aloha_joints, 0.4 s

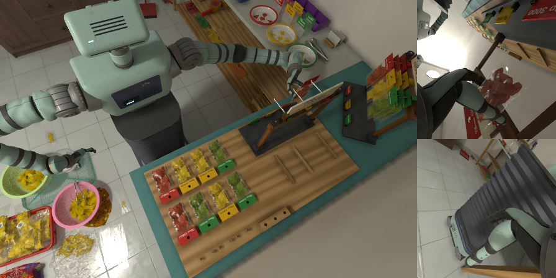R joints -20 99 -47 123 -75 35 38, 63 -378 696, 1 0 -100, -50 87 -1, 81, tips 13 -10 103, 18 89 104, 3 90 105. L joints -1 63 37 50 -65 109 -40, 397 656 984, 99 -2 12, 2 100 2, 77, tips 12 6 105, 17 -85 105, 3 -84 106. Torso joints 203. Base. Camera 663 -43 1749, -33 24 -91, 51 86 4
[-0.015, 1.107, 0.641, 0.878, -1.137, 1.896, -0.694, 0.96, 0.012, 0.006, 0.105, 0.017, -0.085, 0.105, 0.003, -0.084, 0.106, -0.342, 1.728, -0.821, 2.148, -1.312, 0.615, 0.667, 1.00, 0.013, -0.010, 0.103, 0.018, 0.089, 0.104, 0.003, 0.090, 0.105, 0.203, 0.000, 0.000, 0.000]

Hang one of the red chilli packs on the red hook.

[0.156, 1.136, 0.525, 0.753, -1.170, 1.895, -0.718, 0.78, 0.012, -0.002, 0.106, 0.018, -0.080, 0.107, 0.004, -0.083, 0.106, -0.342, 1.728, -0.821, 2.148, -1.312, 0.615, 0.667, 1.00, 0.013, -0.010, 0.103, 0.018, 0.089, 0.104, 0.003, 0.090, 0.105, 0.203, 0.000, 0.000, 0.000]
